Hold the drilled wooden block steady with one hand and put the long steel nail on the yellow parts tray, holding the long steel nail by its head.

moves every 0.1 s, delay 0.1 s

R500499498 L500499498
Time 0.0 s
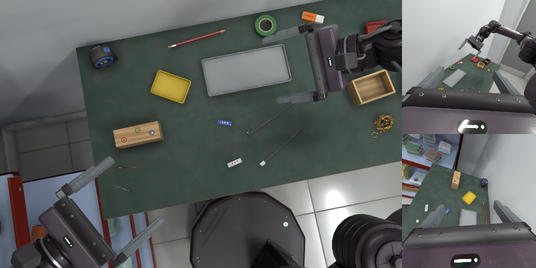C585 R538665296418557498471462588110e641635236 L478633241574524563566495425110e433616116

R499500498498500500500
R496501497494501500497
R492502496489502499500
R489502494485503498496
R488503494483503498500
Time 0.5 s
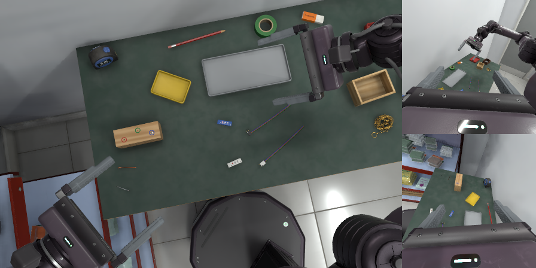C585 R535666295418557492473474593110e640635239 L478633241574524563566495425110e433616116

R488503494483503499500
R488503494483503499500
R488502493483503498497
R487502493482503498500
R487503494482503499500
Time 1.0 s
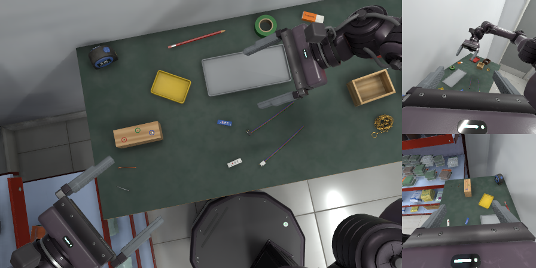C585 R528668293420555478478508597103e637635249 L478633241574524563566495425110e433616116

R488503494483503499500e492506516
R488502494483503499497
R487502494483503498500
R487502494483503498500
R487502494483503499500
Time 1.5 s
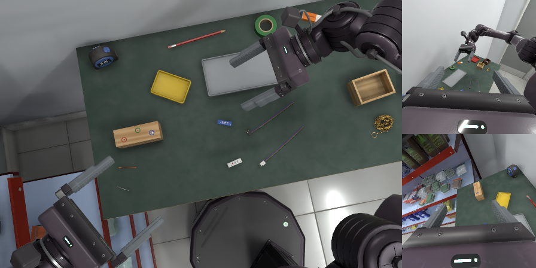C585 R520670290419548465485541590100e632637257 L478633241574524563566495425110e433616116

R488502494482503499500
R490501495485503499500
R492500496489503499500
R495500497493502499500
hold
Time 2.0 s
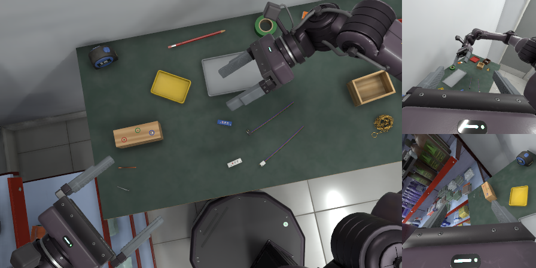C585 R515671289418538457491565576100e629638261 L478633241574524563566495425110e433616116

hold
R501499498
hold
hold
R501499497
hold
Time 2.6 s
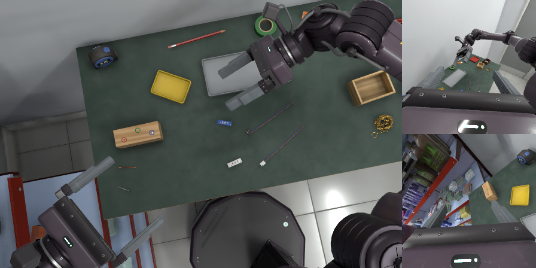C585 R514671288418538457491565575100e629638261 L478633241574524563566495425110e433616116

hold
R500498498
hold
R499499498499500501500
R493501496494500503500
R488502494489499505500
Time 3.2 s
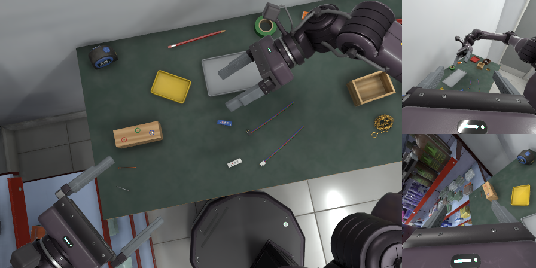C585 R514671288418537457490566575100e629639261 L478633241574524563566495425110e433616116

R491501495491500504500
hold
R500499498500500500500
hold
R501499498 L501499498
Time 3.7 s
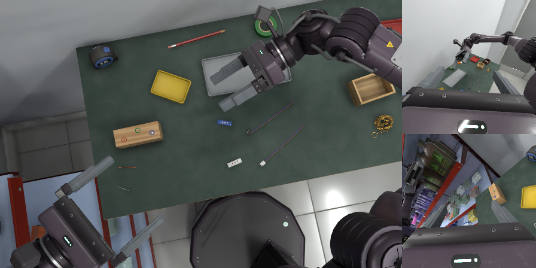C585 R511672287417528453487573567100e627640263 L478633241574524563566495425110e433616116

hold
Le501494502
Re498503502 Le503488503
Le504486503
Le503489503
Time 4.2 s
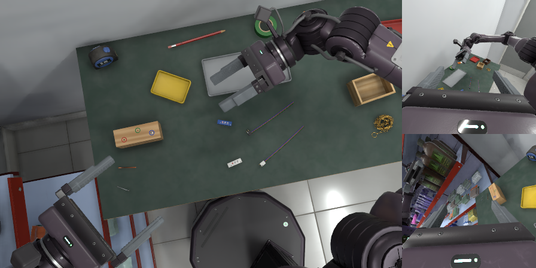C585 R511672287417528452487573567100e627640263 L478633241574524563566495425110e433613116

hold
hold
hold
hold
hold
hold
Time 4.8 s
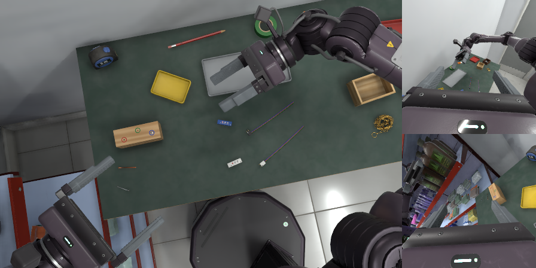C585 R511672287417528453487573567100e627640263 L478633241574524563566495425110e434610116

R500502498e499504502 Le501502502
R500508498e499509502 Le501505501
R500511499e498513502 L500498498e501509501
R500513499e499515502 Le501511501
R501515498e499516501 Le501513501
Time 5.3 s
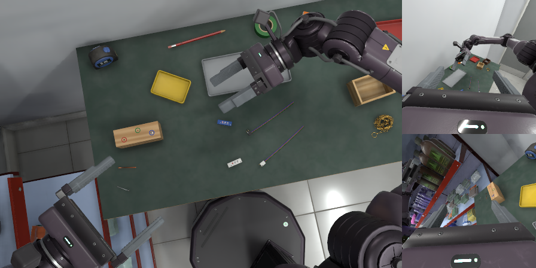C585 R511676287417528453487573567100e627644263 L478633241574524563566495425110e435612116

R501513498e499514501 Le501512501
R500510499e499511502 L501500498e501509502
R500506499e498507502 Le500506502
hold
hold
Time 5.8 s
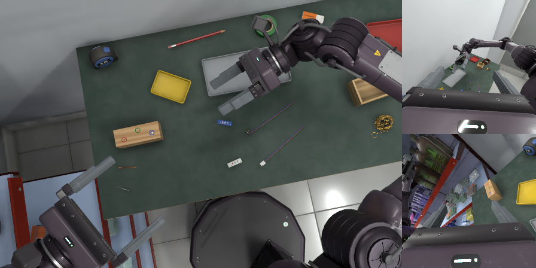C585 R511682287417528452487573567100e627651263 L478633241574524563566495425110e435618116

R501500498 L500500498
hold
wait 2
Le503492503
Le505487503
Le505487504
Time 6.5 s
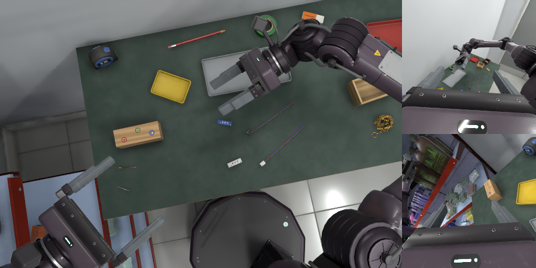C585 R511682287417528453487573567100e627651263 L478633241574524563566495425110e436616116

hold
hold
hold
R500500498 L500499498
R500504498e499505502 Le502501502
R500509498e499510502 Le502505502
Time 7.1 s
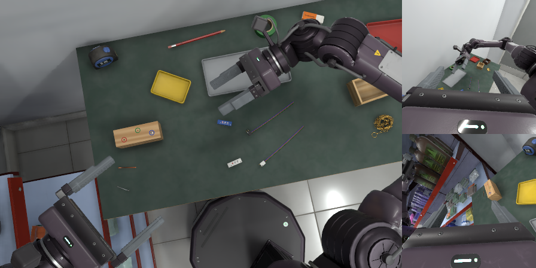C585 R511683287417528453487573567100e627651263 L478633241574524563566495425110e437613116

R500511499e499513502 Le501510501
R500511499e499513502 Le501511501
R501510498e499511501
R501505498e499506501
hold
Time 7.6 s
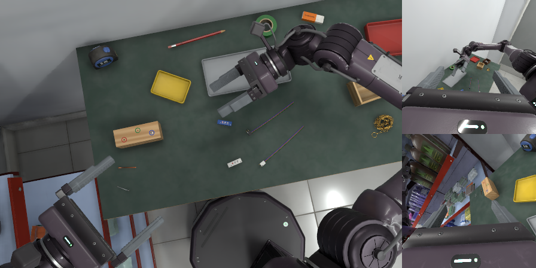C585 R511689287417528453487573567100e627657263 L478633241574524563566495425110e438617116

L501500498
hold
hold
hold
R495500497500500498486 L499504502499499500484
R490501494499500494473 L498510508497498501468
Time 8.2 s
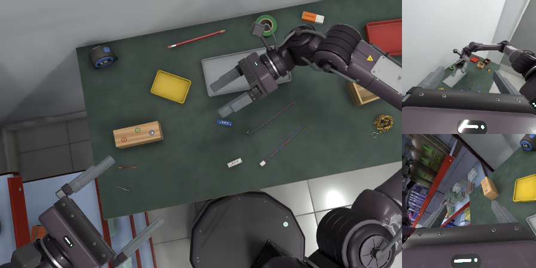C585 R511689287417529453487573567100e627658263 L478633242574524563566495425110e439617116

R482503491499501489500 L495519515495497502500
R474505490499501486460 L492527521493495502460
R471506488499501484470 L491532525492494502462
R472507488500501482471 L491533525491493502460
R474507488502501482500 L491534523491493503500
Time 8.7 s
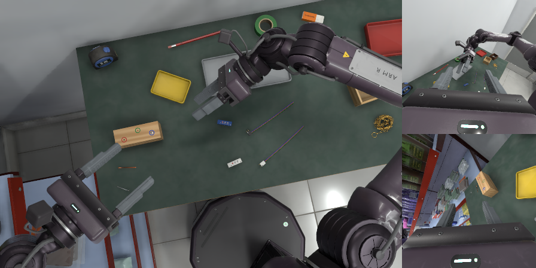C585 R498692282426547453507576565053e619655272 L474647253568534565572488432064e439616125

R476507489504501482486 L491535522491493503473
R477507490505500482500 L491535521490493503500
R479508491505500483486 L490536520490492504483e507498529
R481508491505500483500 L489538518490492505500e508499528
R483509492506500483500e452481515 L489538516491492505500e507503527
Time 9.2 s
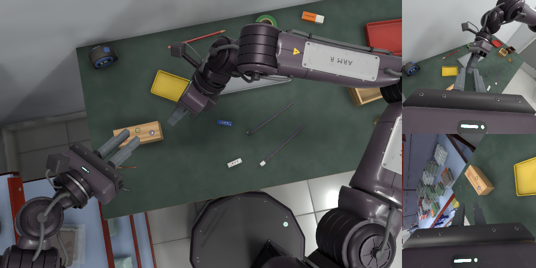C585 R485697277446573457531564570018e599648285 L469668266556551566582481445014e441616140

R485509493508499483500 L488538513491492505500e507504526
R487509493508499484500 L487539510491491505500
R489509493508499484500 L487541506491491506500
R490510494509499484500 L486541502492492508500
R491510495509498484500e450478494 L485540498495492509500
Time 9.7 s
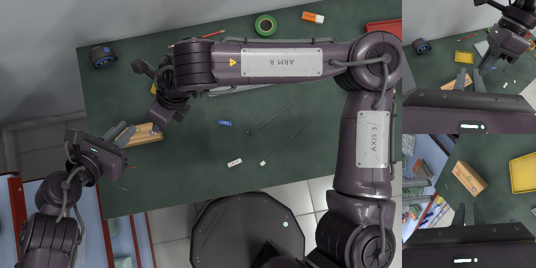C585 R477703274473591469547541578018e573638290 L462691273540567563591481462014e445618153

R493510495509498484500e451472488 L485539495497493510500e498514508
R495509495509498485500e452471483 L486535492500495510500e492519502
R496510496510498486500e453474479 L487528492502497509500e492517500
R498509497509497487500e457479477 L491519494502499507500e495512500
R500508498508498489500e462485478 L496510497502500504500e496510500
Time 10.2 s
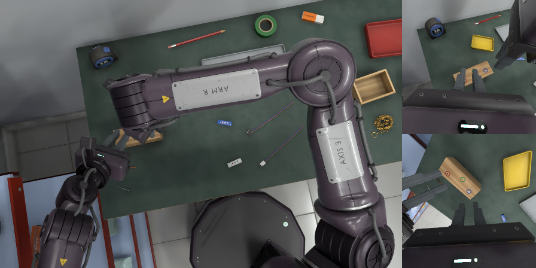C585 R473709273502599485552512585018e548624283 L454710270521574564596497472014e443624156

R501505498506499492500 L499504498
R501503498503499495500 L501500499501500501500
hold
hold
hold
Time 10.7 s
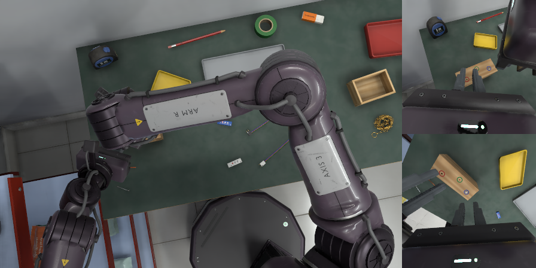C585 R473711273514599492551500586018e536619276 L453712270519573566596500471014e442626155

hold
L500499498
hold
R500500499501500500500
L501498497
R501499499
hold
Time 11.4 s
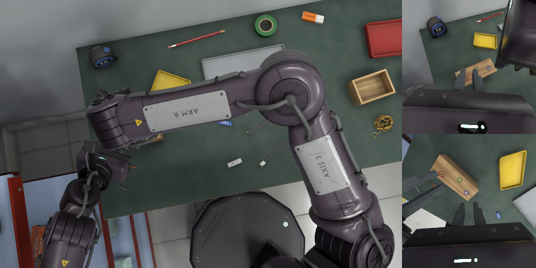C585 R473711273513599492551500586018e536620276 L453711270519573566596500472014e442626155

hold
hold
L498505499499502500500
L494516500497508501500
L493523501496511501500
L495525501496510501500
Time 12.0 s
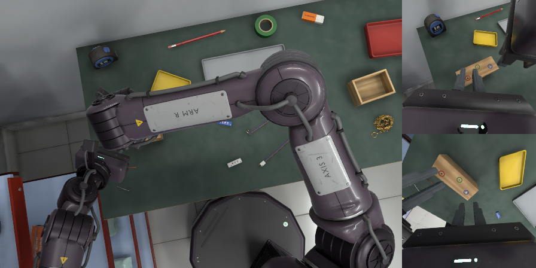C585 R473711273513599493551500586018e536619276 L452715270522575563594500466014e442628157

L497521499498508501500
R501499498 L499513498
L501500499500500500500
hold
hold
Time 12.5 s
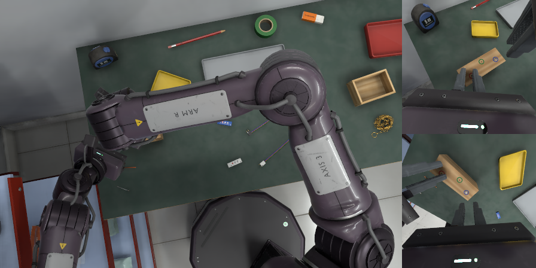C585 R473711273513599492551500586018e536619276 L450721271527577558591499458014e443632161

hold
hold
L501500499
L501503499
L501505498
L501508498
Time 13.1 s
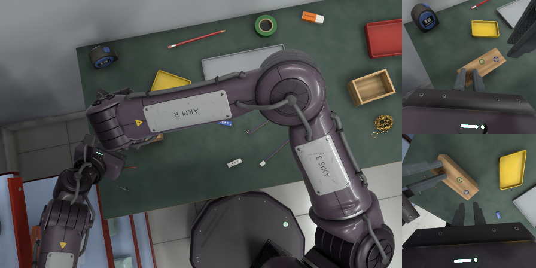C585 R473711272513599492551500586018e536619276 L450721271527577558591500458014e443632161

L500510498
R500500500
hold
hold
hold
R500506501500500501500
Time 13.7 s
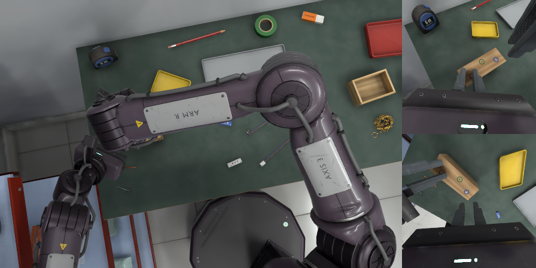C585 R473711272513599493551500586018e536620276 L450721271528576559591500458014e443633161

R500512501501500502500
R499516501503500504500
R497517500504500507500
R495516499504500508500
R495513498504500507500
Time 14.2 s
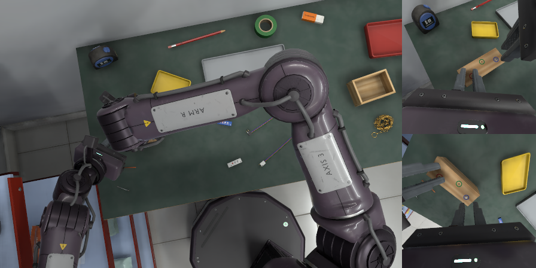C585 R473718273507600496551500586018e538623279 L450721271528576559591500458014e443633161

R497509499
R499505499501500502500
hold
R500501500
hold
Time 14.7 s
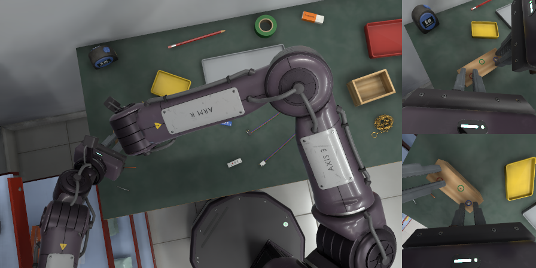C585 R471722272500600500551500586018e540625281 L450721271528576559591500458014e443633161

hold
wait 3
R499500501
hold
hold
hold
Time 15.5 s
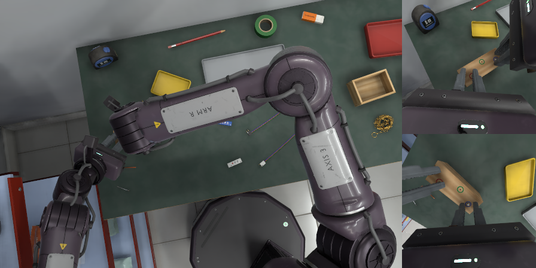C585 R471723273500600500551500586018e540625281 L450721271528576559591500458014e443633161

R501501499
R501502499
R501502499
hold
R500502499
hold
R500502499500500500497
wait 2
R500501499
hold
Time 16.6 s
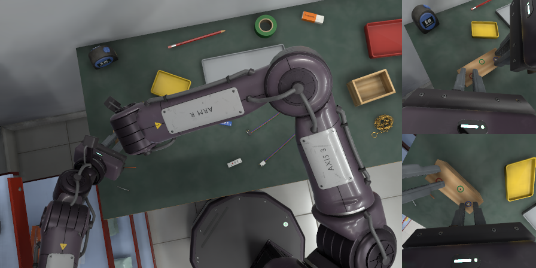C585 R471723272500600501551500586017e540625281 L450721271528576559591500458014e443633161

R501501500500500500497
hold
R501501500500500500497
hold
R500501500500500500497
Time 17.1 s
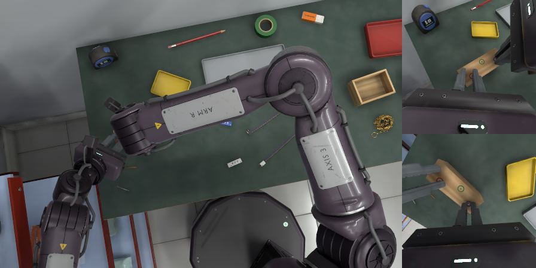C585 R471723272500600500550500586008e540625281 L450721271528576559591500458014e443633161

hold
hold
R500502500
hold
R500502500500500500507
L501509498
hold
L501510498
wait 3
R500502500501500502500
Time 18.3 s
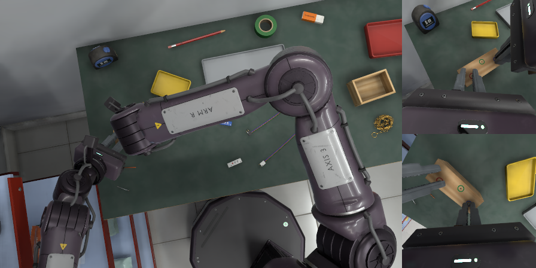C585 R471723272500600500550500586005e540625281 L450721271528576559591500458014e443633161

R500502500502500503500
R500502500502500504500
R500502500502500504500
R497502502
R494502504
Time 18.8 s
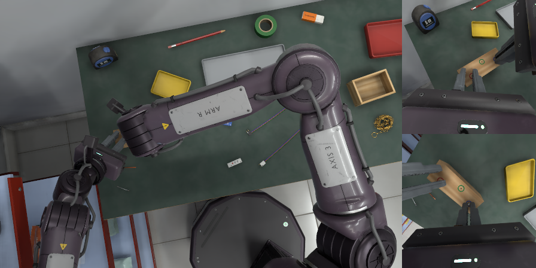C585 R471723272494600503550500586005e543625282 L450721271528576559591500458014e443633161

R492501505
R493501504500500499500
R497502502498500496500
R500502500495500492500
R502502500494500490500
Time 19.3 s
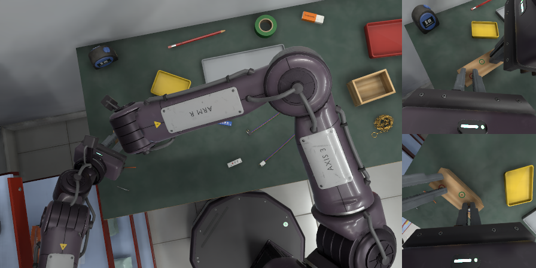C585 R468723274497600502550500586005e539626281 L450721271528576559591500458014e443633161

R502501499495500490500
R504501498497500494500
R507501496
R508502496
R507502497500500501500
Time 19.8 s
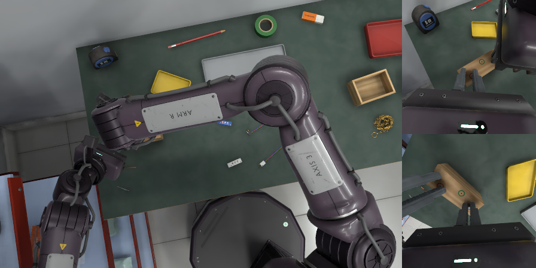C585 R470723273509599495550500586005e533626278 L450721271528576559591500458014e443633161

R506502498503500505500
R504502498506500510507
R503502498507500511500
R503501499506500511500
R502501499505500509500 L500509498
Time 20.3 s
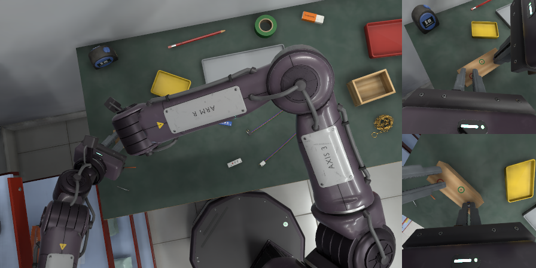C585 R471723272495600503550499586005e542626282 L450721271528576559591500458014e443633161

R501501499504500507500
R498501501502500504500 L501510498
R495501503501500502500
R492501505e493498497
R491501506
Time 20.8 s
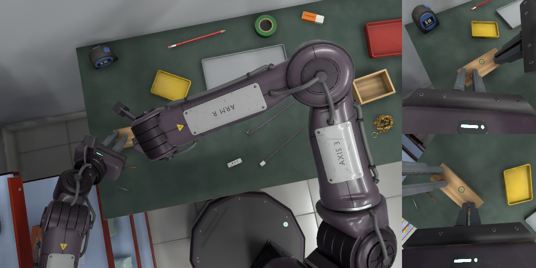C585 R470723273484598509550500586005e548626284 L450721271527576559591500458014e443633161

hold
R495501500 L502511498
R496501500
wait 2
R498501500500500501504
R500501500
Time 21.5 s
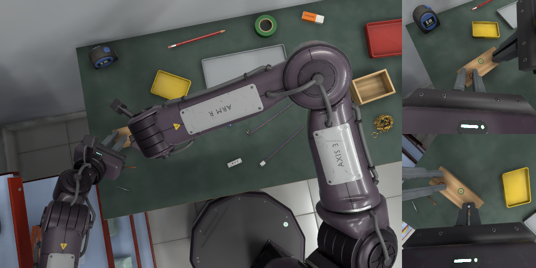C585 R469723274484598510551499586005e546626283 L450721271527576559591500458014e443633162

R500500500 L502511497
R500499500
R500496500 L502510497
R500492500
R500488500
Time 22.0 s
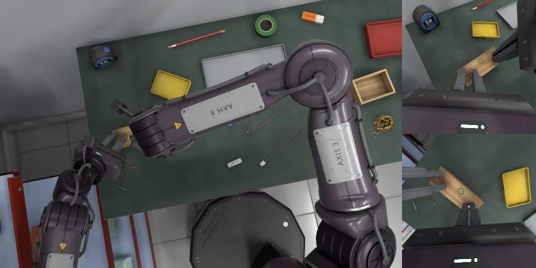C585 R469722274484598510550500586005e547625284 L450721271527576559591500458014e443633161

R500486500
R500483499
R500481499
R501479500
R500479501
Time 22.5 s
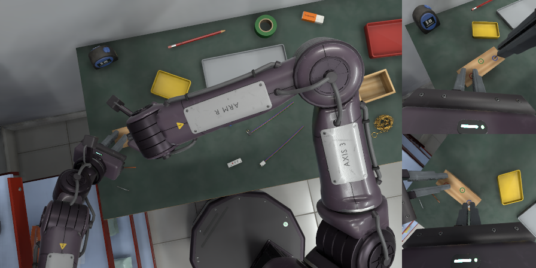C585 R469714274483598510551500586005e550622283 L450721271527576559591500458014e443633161

R501484506501502502500
R502489514503504504500
R506494527505506506500
R508498539505507507500e521505506
R508503544505507507500
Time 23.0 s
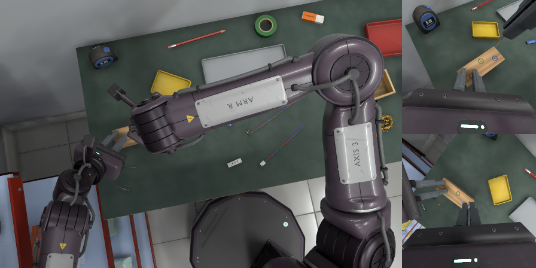C585 R471706281478596515555499583005e556621284 L450721271527576559591500458014e443633161

R508507543505506506500e520518509
R508512541505506506500e518525510
R507517539505506506500e517526509
R506523533505506507500
R505527525505506506500
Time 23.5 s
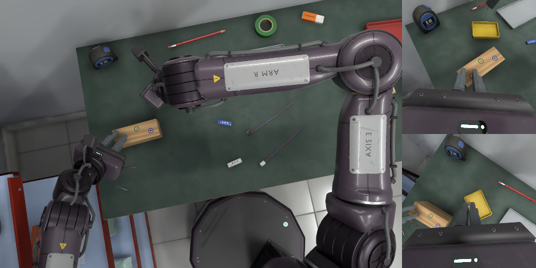C585 R475711305470592526565500576005e568631289 L450721271527576559591500458014e443633161

R502523514504505505500
R500515505502503503500
R500507500501502502500
hold
hold
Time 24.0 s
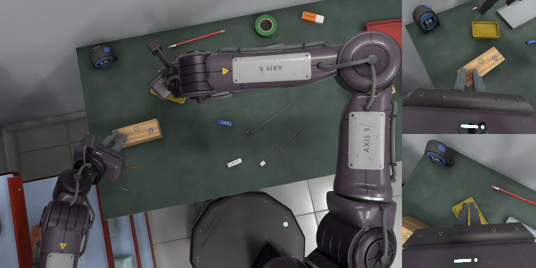C585 R476722313465587534571501570005e571637290 L450721271527576559591500458014e443633161

hold
hold
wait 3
R501506499500500499508
R503512499501500498500
R503511500e499507501
